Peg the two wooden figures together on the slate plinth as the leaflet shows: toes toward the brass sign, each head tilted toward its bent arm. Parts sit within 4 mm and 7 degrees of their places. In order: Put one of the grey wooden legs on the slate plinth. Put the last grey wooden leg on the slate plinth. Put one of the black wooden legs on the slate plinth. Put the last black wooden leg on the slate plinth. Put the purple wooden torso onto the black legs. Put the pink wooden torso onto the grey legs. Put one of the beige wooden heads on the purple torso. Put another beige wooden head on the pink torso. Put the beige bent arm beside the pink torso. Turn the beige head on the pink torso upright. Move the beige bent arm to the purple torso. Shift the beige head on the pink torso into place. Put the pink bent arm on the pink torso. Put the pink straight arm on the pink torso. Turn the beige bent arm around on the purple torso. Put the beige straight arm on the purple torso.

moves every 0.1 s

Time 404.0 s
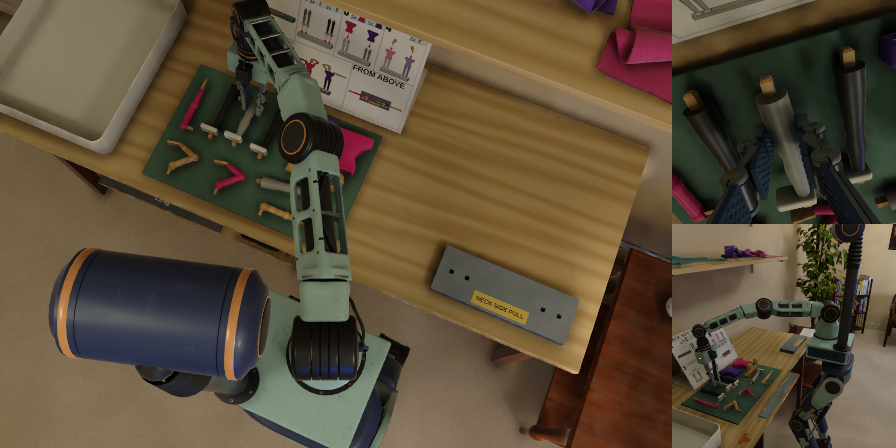C574 R454850428491597478592500460023e492762364

R512460481501485499500
R518457472501479499500
R522456467501474499500
R526457464502472499500
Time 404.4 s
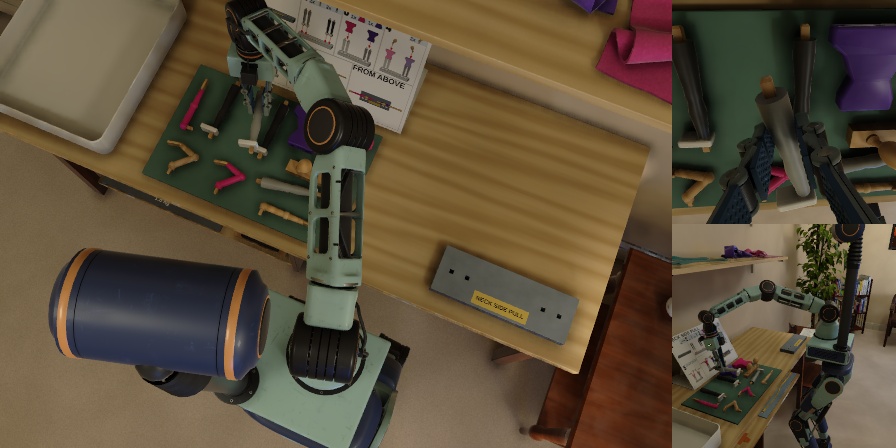C574 R461832417499598481599499490023e506738359

R530461462502472500500
R536469462504473503500
R542478463505476506500
R547486464507478508500
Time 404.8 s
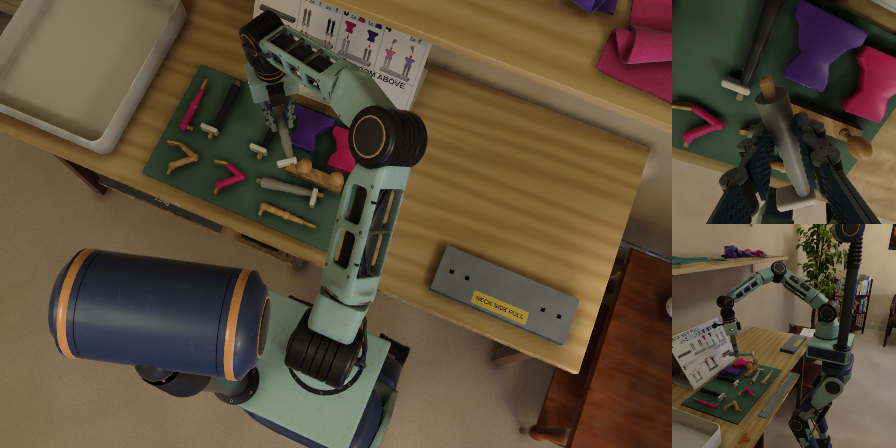C574 R476818400503599489596500530023e525717344

R548493466508481511500
R550499467509483513500
R551504469509485514500
R551507471509486515500
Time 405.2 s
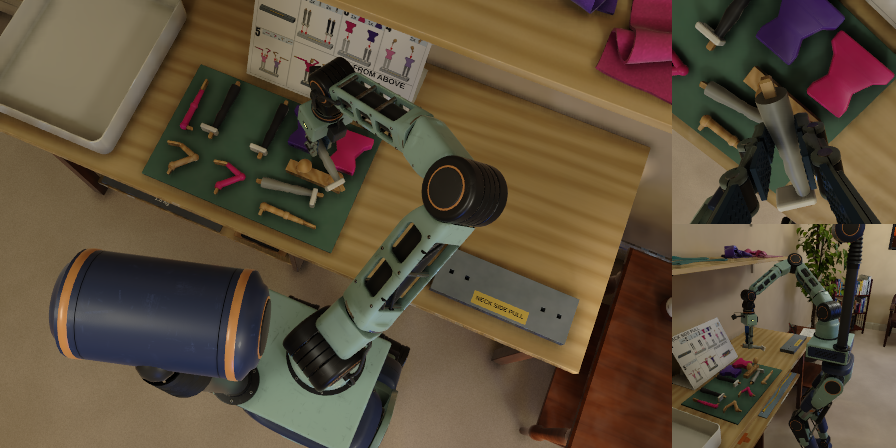C574 R498818385487599503583509555023e550708319

R552509472509487515500
R551510472510488516500
R550509471510489516500
R551507470511490516500
